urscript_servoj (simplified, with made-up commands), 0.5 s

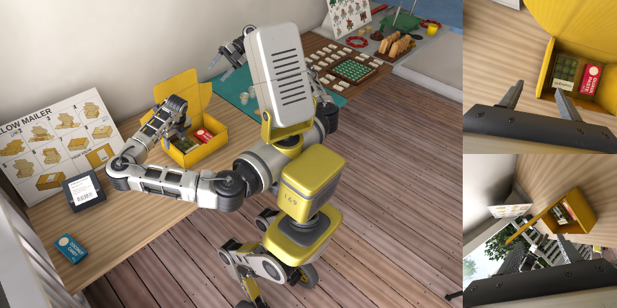R joints 79 44 -52 69 122 -86 56, 544 -176 1045, 6 85 -53, -43 -46 -78, 66. L joints 95 40 -85 112 82 -91 73, 448 133 922, 26 0 -97, 3 -100 0, 64. Torso joints 316. Base. Camera -350 577 1773, 51 -47 -72, -69 -73 -1
right: servoj([1.3852, 0.7608, -0.9065, 1.1989, 2.1300, -1.5040, 0.9814])
right: rq_move(101)
left: servoj([1.6530, 0.7015, -1.4865, 1.9591, 1.4292, -1.5948, 1.2776])
left: rq_move(107)
set_torso([0.316])
set_base([0.000, 0.000, 0.0000])

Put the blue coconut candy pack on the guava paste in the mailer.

right: servoj([1.3878, 0.7600, -0.9070, 1.1982, 2.1294, -1.5055, 0.9835])
left: servoj([1.6369, 1.1892, -1.4648, 2.0884, 1.4587, -1.5568, 0.9583])
set_torso([0.315])
set_base([0.000, 0.000, 0.0005])
